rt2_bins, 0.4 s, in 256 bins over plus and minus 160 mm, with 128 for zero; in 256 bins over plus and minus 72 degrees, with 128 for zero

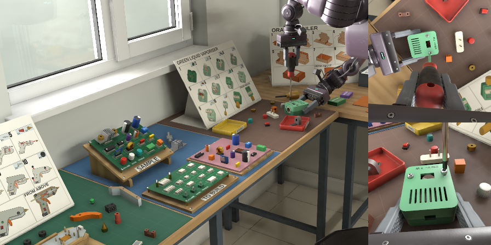R 455 -69 758, 21 87 -45, 97 -23 0, 66. L 483 -44 953, 0 0 -100, 48 88 0, 31. Base. Camera -827 1508 1478, 75 -56 -36, -62 -78 -6

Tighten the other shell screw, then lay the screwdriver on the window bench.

0 128 128 128 128 128 128 126 128 128 123 128 128 116 204 128 128 128
